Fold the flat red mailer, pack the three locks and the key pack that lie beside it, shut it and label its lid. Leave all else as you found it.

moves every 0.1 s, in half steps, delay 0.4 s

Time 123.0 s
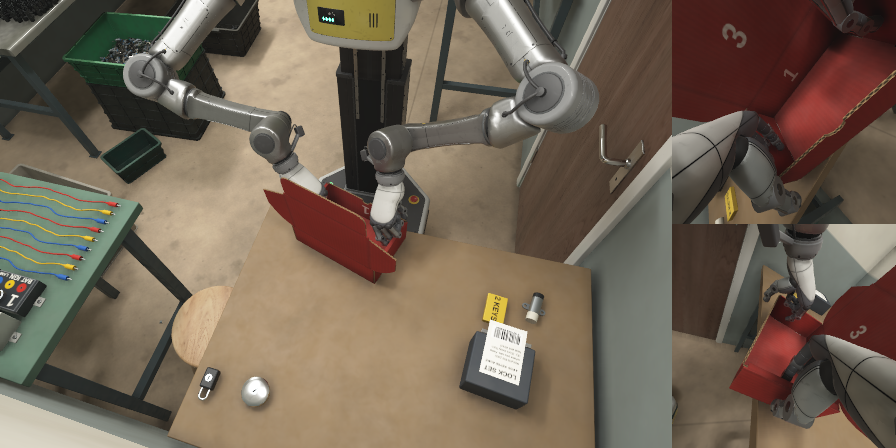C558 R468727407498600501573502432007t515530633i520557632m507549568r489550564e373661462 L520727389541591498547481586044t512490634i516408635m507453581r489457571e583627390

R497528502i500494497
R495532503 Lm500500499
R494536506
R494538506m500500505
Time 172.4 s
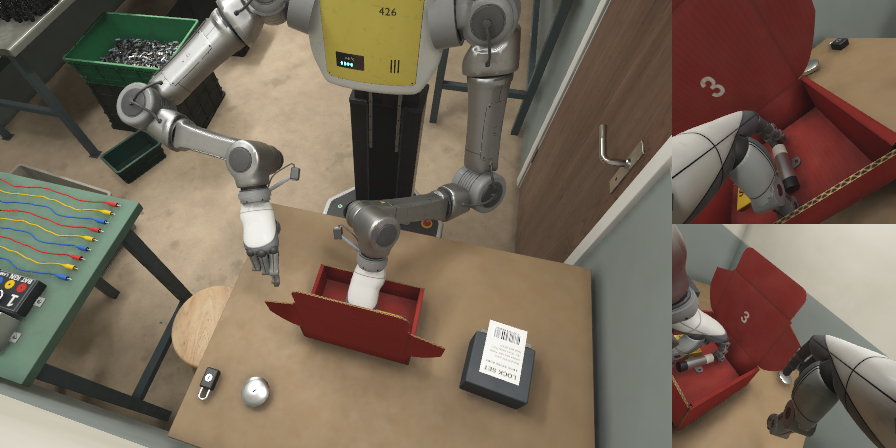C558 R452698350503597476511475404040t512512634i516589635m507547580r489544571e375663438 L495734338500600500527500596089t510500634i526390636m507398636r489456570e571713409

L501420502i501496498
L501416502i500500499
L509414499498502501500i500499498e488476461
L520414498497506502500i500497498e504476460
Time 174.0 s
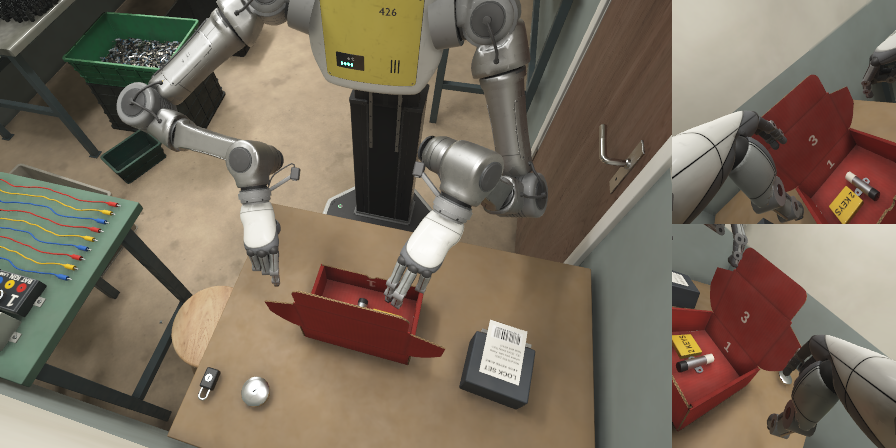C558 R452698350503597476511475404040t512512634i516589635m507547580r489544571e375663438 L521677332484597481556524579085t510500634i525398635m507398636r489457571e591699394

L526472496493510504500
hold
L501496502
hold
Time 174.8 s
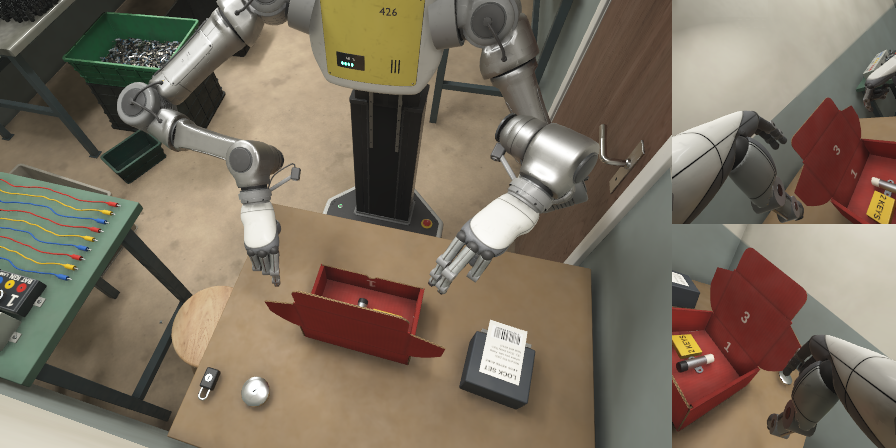C558 R453698350503597476511475404040t512512634i516589635m507547580r489544571e375663438 L538659327471592473568539562085t510500634i525398635m507398636r489457571e607692393

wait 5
Re499502494 Le497504490
R499496503e498504492 Le495506484
Re498508492 Le496506481
Re498508489 L499496503e498506480
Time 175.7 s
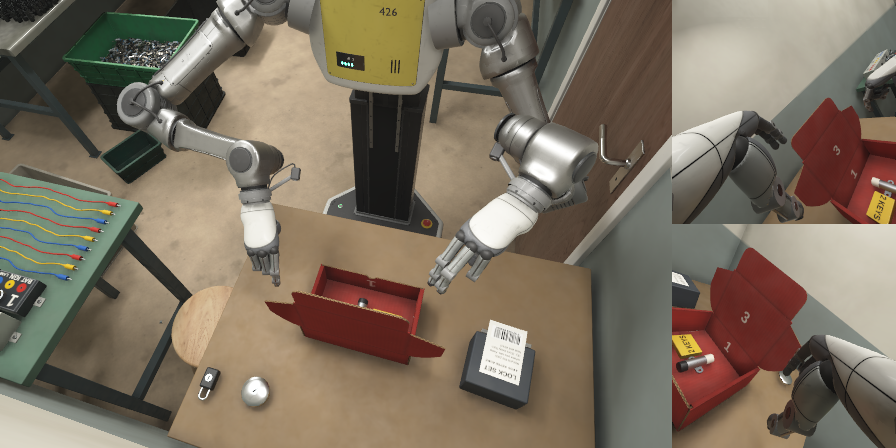C558 R453698350503597476511475404040t512512634i516589635m507547580r489544571e375663438 L537659327471592473568539562085t510500634i525398635m507398636r489457571e607692393

Re498510489 Le498508478
Re497510488 Le497508476
Re497512488 Le496510474
Re497514488 L501496502e497510472
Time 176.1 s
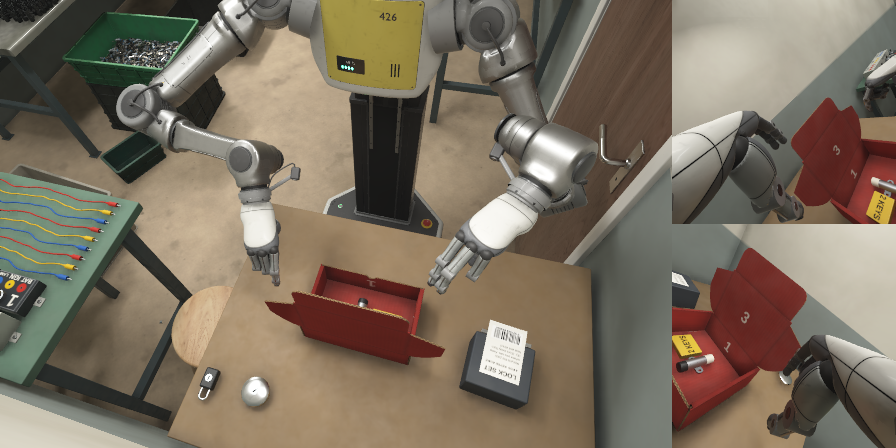C558 R452698350503597475511475404040t512512634i516589635m507547580r489544571e375664437 L537659327471592473568539562085t510500634i525398635m507398636r489457571e607693391

Re497512488 Le497510472
Re497512488 Le497510472
Re499514487 Le495510473
Re499514487 Le495508473
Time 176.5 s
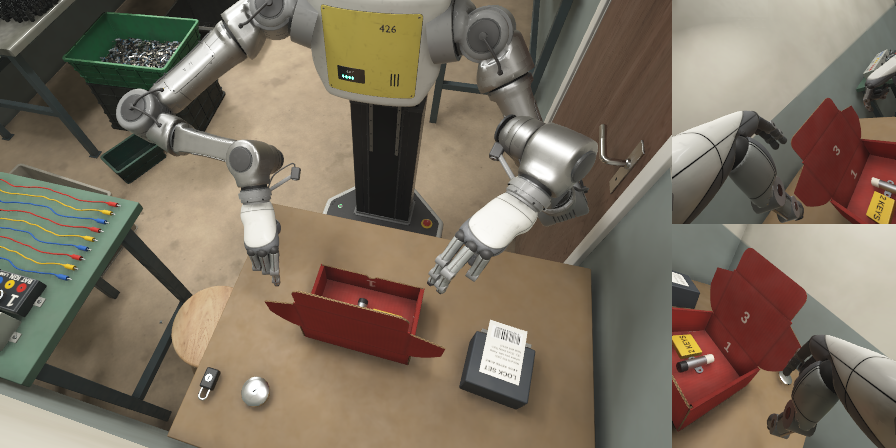C558 R453698350503597476511475404040t512512634i516589635m507547580r489544571e374667435 L537659327471592473568539562085t510500634i525398635m507398636r489457571e607695386

Re497512488 Le496508474
Re498514489 Le495508475
Re500512488 Le496508477
Re501512490 Le495508480
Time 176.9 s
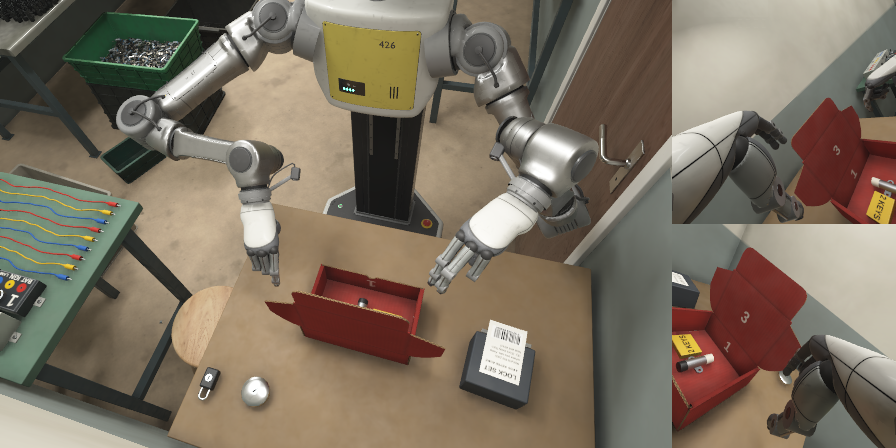C558 R453698350503597476511475404040t512512634i516589635m507547580r489544571e373670433 L537659327471592473568539562085t510500634i525398635m507398636r489457571e606697380

Re501512490 Le496508481
Re500510493 L499498503e495506484
R501500502e500510493 Le495506484
Re500508493 Le496506489
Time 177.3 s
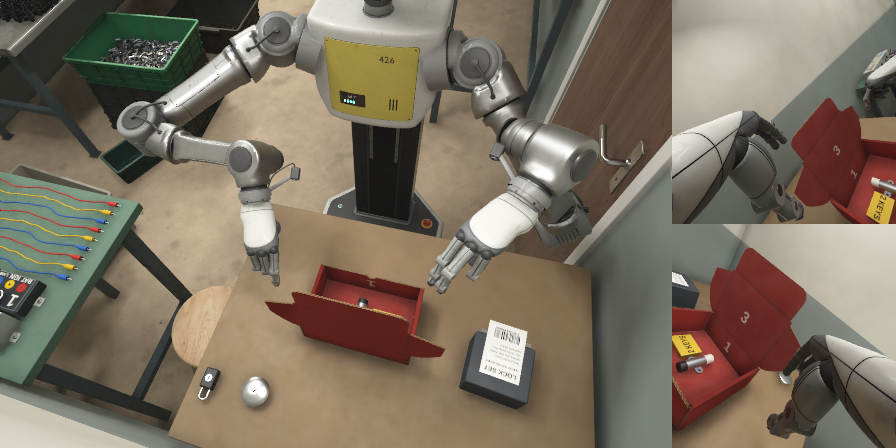C558 R452698350503597475511475404040t512512634i516589635m507547580r489544571e372672431 L537659327471592473568539562085t510500634i525398635m507398636r489457571e606699375

Re501508495 L499500503e497506490
Le497504495
hold
Re501504497 Le496502498
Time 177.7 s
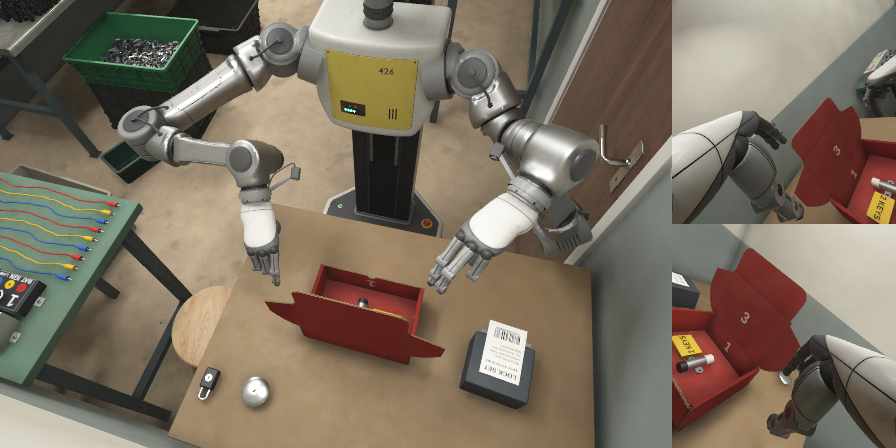C558 R453698350503597475511475404040t512512634i516589635m507547580r489544571e372675430 L537659327471592474568539562085t510500634i525398635m507398636r489457571e605700371

hold
hold
hold
R497500502t500499500i500502500
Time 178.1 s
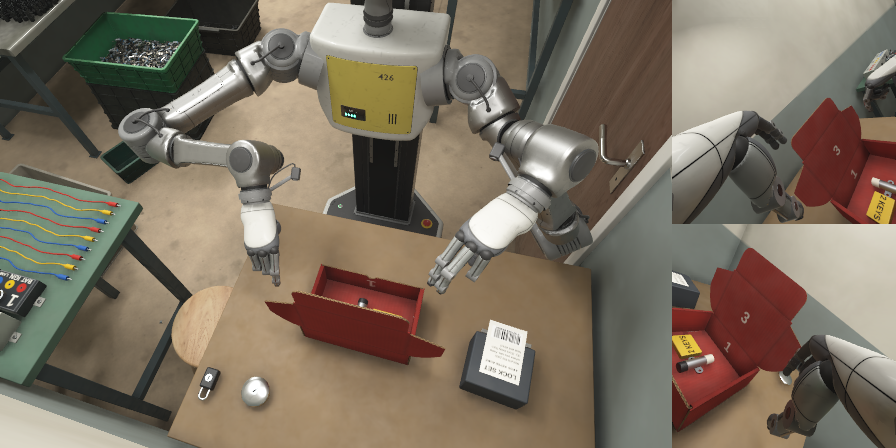C558 R453698350503597475511475404040t512512634i516589635m507547580r489544571e372675429 L537659327471592473568539562085t510500634i525398635m507398636r489457571e605701370

R481506504503496501500t499496500i500505500
R460514503504490502500t499492500i500508500
R437524500507482503500t499490500i500510500
R428530492508476502500t498489500i500511500
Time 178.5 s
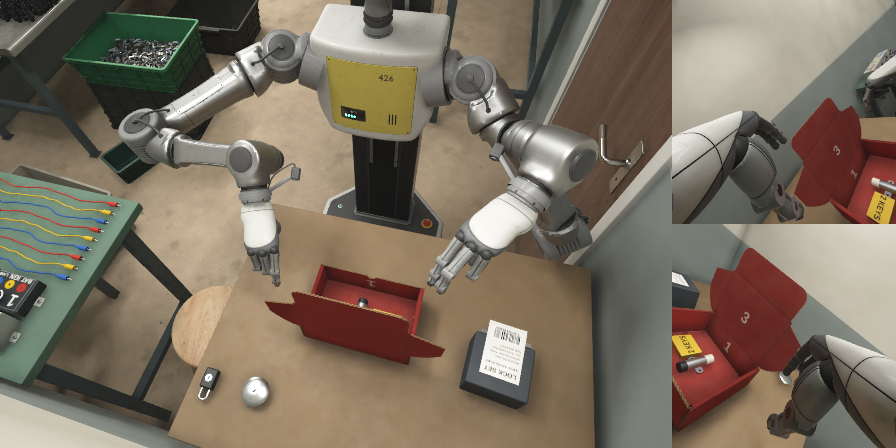C558 R453698350503597476511475404040t512512634i516589635m507547580r489544571e372676429 L537659327471592473568539562085t510500634i525398635m507398636r489457571e605701370

R441530463508474502500t498489500i500509500
R462530432509472504500t499491500i500508500
R486526410508474505500i500505500
R503522403508476505500
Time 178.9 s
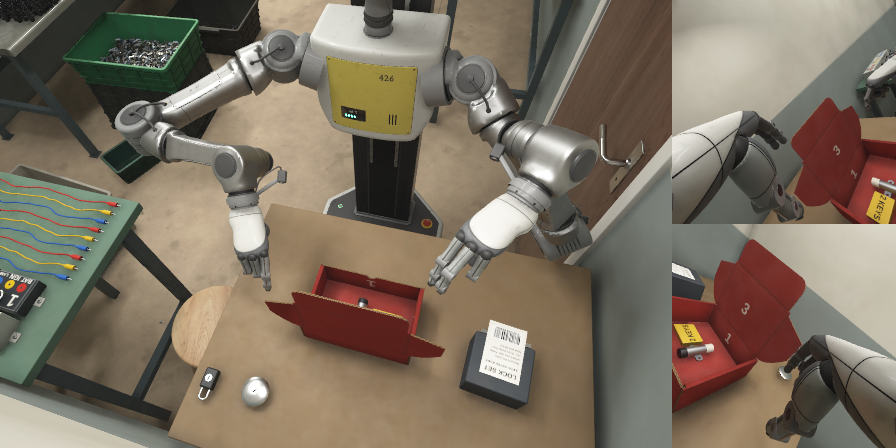C558 R445702350503598479519479404051t511505634i516597636m507547580r489544571e367674437 L537659327471592473568539562085t510500634i525398635m507398636r489457571e605701370

R510518403508476505500i500501500
R510518403508476505500
R508518404508476505500
R508518404508476505500
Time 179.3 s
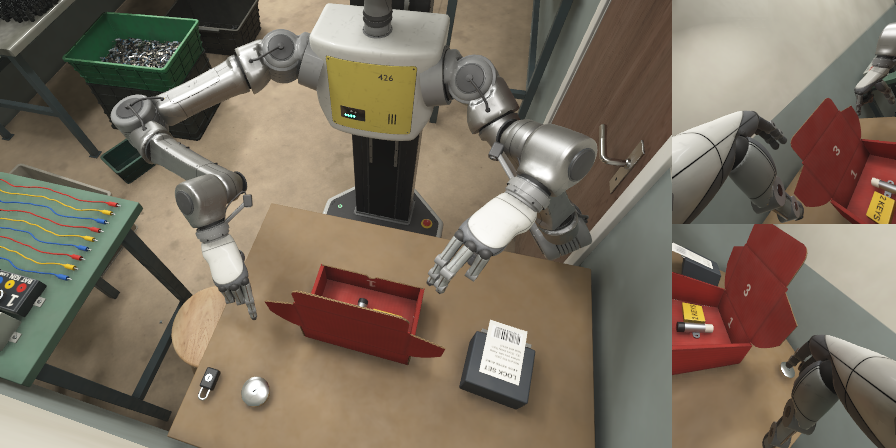C558 R435708337504599487538486409069t509493634i516609635m507547580r489544571e368672435 L537659327471592473568539562085t510500634i525398635m507398636r489457571e605701370

R509518406505476504500
R510516415505478504500
R509512434505484504500
R508508455503488505500
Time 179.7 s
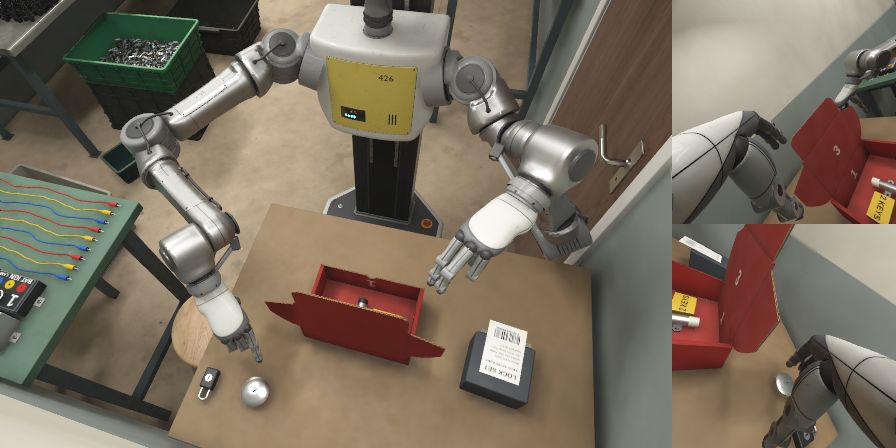C558 R437713315503600494555494417070t509492634i516610635m507547580r489544571e381670417 L537659327471592473568539562085t510500634i525398635m507398636r489457571e605701370

R505502481
R503498498
hold
hold
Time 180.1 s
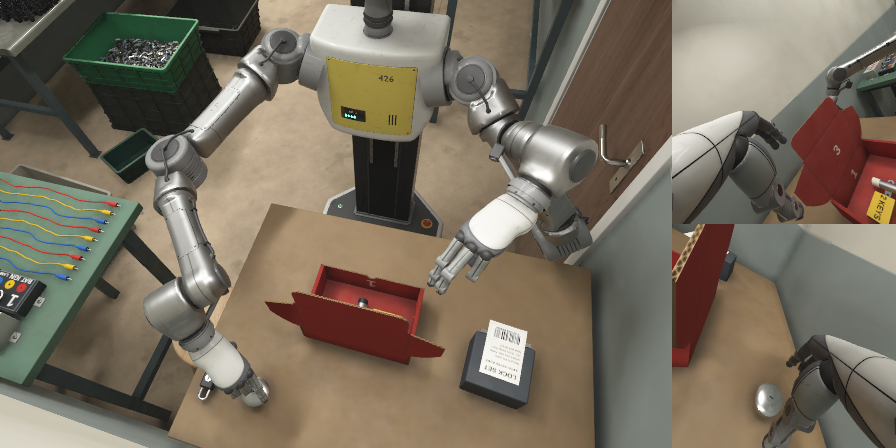C558 R438717297501600500568499426070t509492634i516610635m507547580r489544571e401670400 L537659327471592473568539562085t510500634i525398635m507398636r489457571e605701370

hold
Rt500499500i501500500m499500504
Ri504501500m499501522
Rt500498500i507502500m498524545
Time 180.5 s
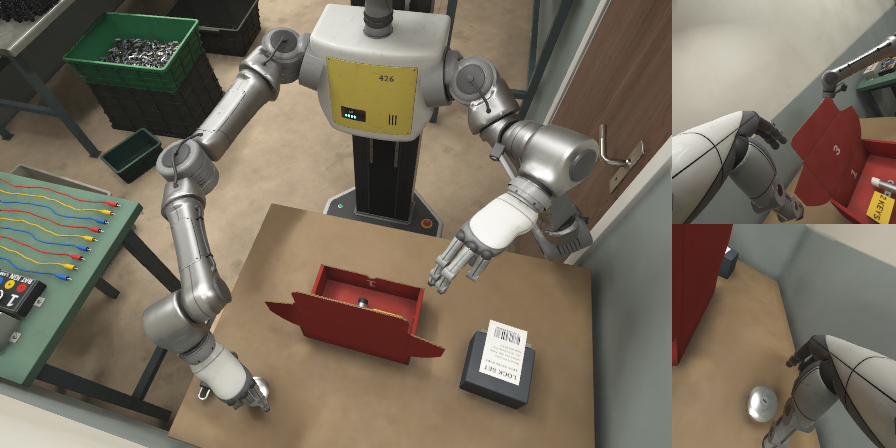C558 R439718294500600500570501428070t509492634i516610635m507547580r489544571e406669397 L537659327471592473568539562085t510500634i525398635m507398636r489457571e605701370

Ri507502500m500557549
Ri505501500m501561532
Rt500499500m502542510
Rm501518500
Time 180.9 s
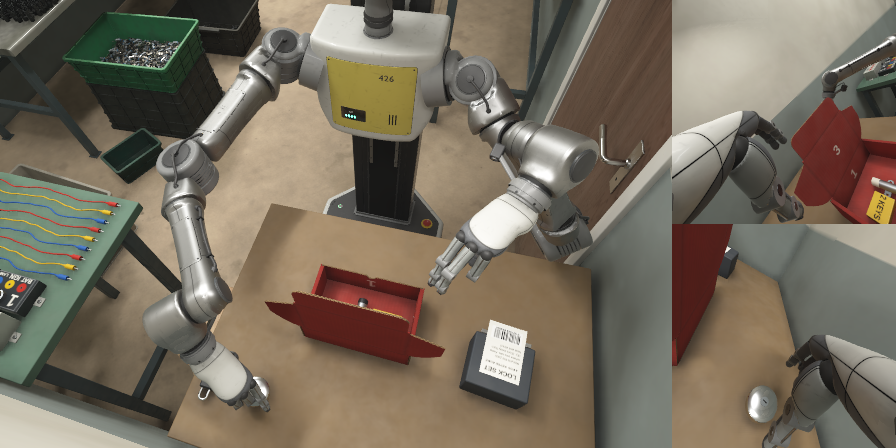C558 R439718294499600500570501428070t509492634i518610635m506546587r489544571e406669397 L537659327471592473568539562085t510500634i525398635m507398636r489457571e605701370

hold
R499500503t500502500i501499500m500498499
R498516504t501505501i501496501m500496500
R499532505t501507501i500496500m500495500
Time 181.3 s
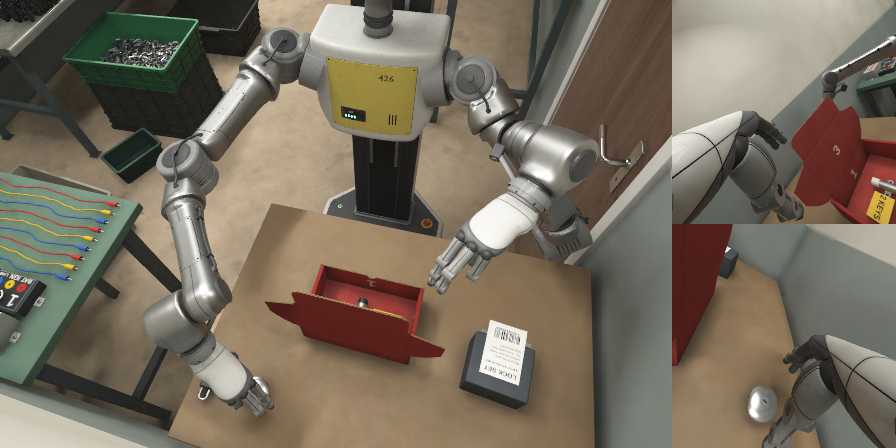C558 R439718294499600500570501428103t509490633i525612635m506607636r489544571e406669397 L537659327471592473568539562085t510500634i525398635m507398636r489457571e605701370

R499542505t501506500i500500499m500494500e510520497 L499498503
R499544505t501504500i500503498e510518497
R499542505t501503500m500495500
R499538505t501505500i501509497m500495500
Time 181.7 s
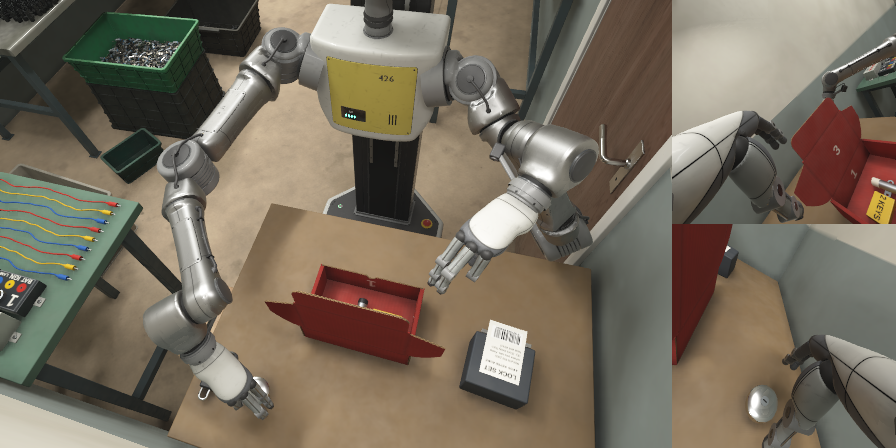C558 R439719294499600500570501428100t509492633i526608636m507609635r489544571e406670397 L537659327471592473568539562085t510500634i525398635m507398636r489457571e605701370

R499532503t501505500m500495500
R499528503t501505500m500495500
R500516504t501505500i500506498m500495500
Rt501505500m500495500
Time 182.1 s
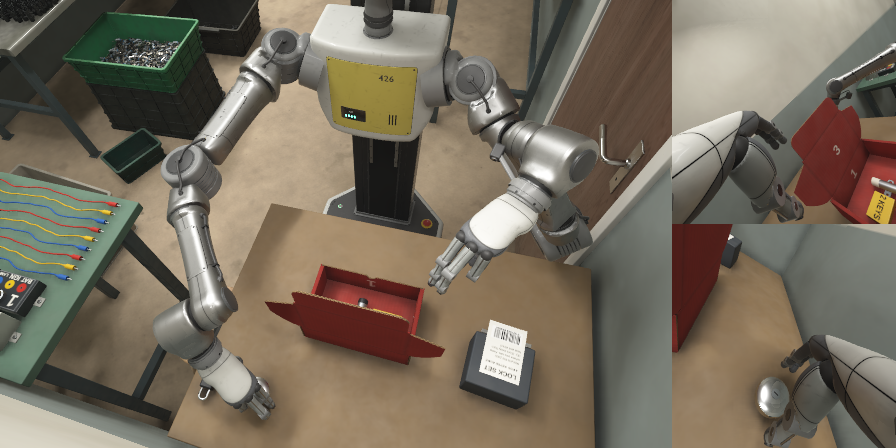C558 R439729294499600500570501428088t510499634i525603637m507603635r489544571e406674397 L538659327471592473568539562085t510500634i525398635m507398636r489457571e605701370

Rt501505500m500495500
Rt501504500m500495500
Rt501504500m500495500
Rt501504500m500495500
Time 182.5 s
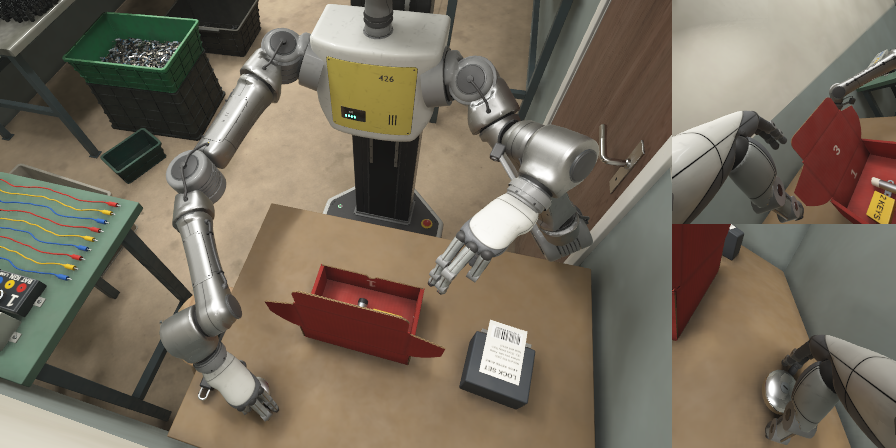C558 R439735294500600500570501428081t511505634i526607636m506597635r489544571e407678397 L538659327471592473568539562085t510500634i525398635m507398636r489457571e605701370

Rt501504500m500495500
Rt501504500m500495500
Rm500495500
Rt500499500m501500500
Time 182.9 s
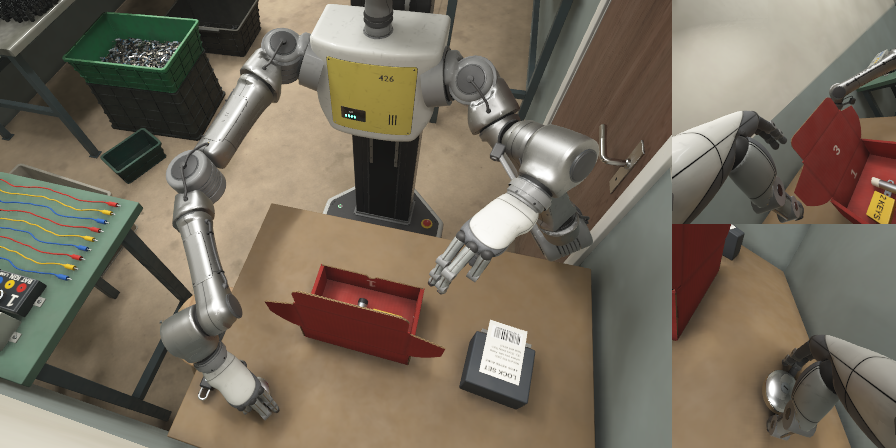C558 R439735294499600500570500428073t512510634i525608636m506592635r489544571e407678397 L538659327471592473568539562085t510500634i525398635m507398636r489457571e605701370

Rt500508499i500499500m500497499r500500499
Rt501518498i500495501m500493498r500500497
Rt501523497i500492502m500489498
Rt501520497i500496501m500488498r500500497
Rt501519497i500498500m500483497r500500497
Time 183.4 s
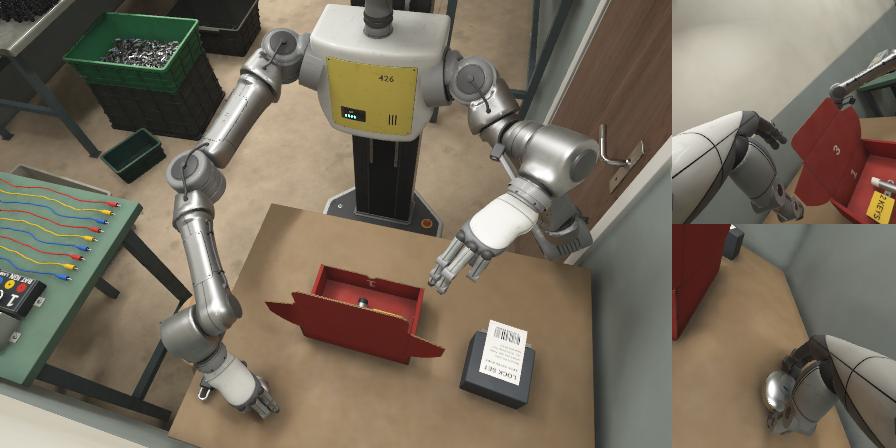C558 R439735294499600500570501428068t512513634i525608636m506587635r489544571e407678397 L538659327471592473568539562085t510500634i525398635m507398636r489457571e605701370

Rt500518497m500482496r500500497
Rt500518497i500498500m500481496r500500497
Rt500519496i500498500r500501497
R499500505t500520496r500501497
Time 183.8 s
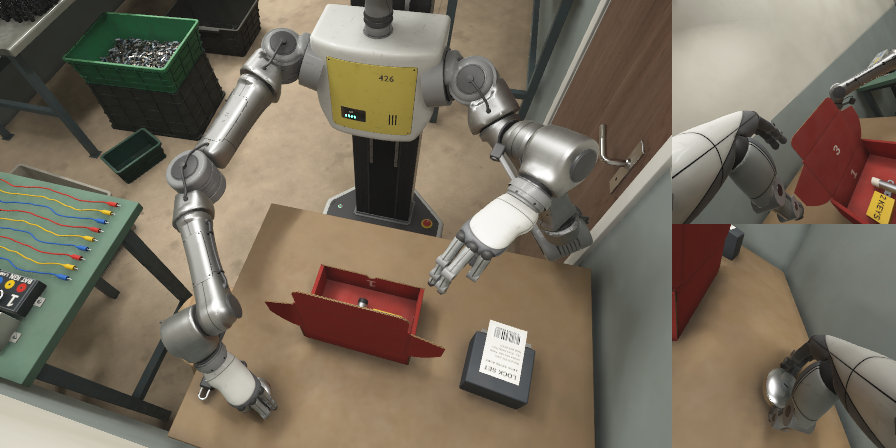C558 R439735294500600500570500428060t513519634i525601638m507590635r489544568e407678397 L538659327471592473568539562085t510500634i525398635m507398636r489457571e605701370

Rt500520496r500501497
Rt500519496m499481496
Rt500519496r500501498
Rt500519496
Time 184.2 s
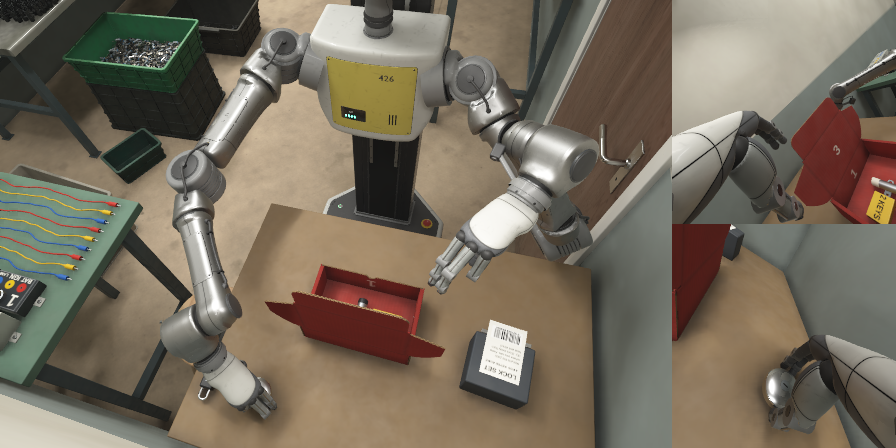C558 R439735294500600500570500428060t513519634i525600638m507589635r489544564e407678397 L538659327471592473568539562085t510500634i525398635m507398636r489457571e605701370

Rt500519496r500502499
R498490504t500519497
R498474504t500519497i501498500
R499452503t499518497i500497500m500482496
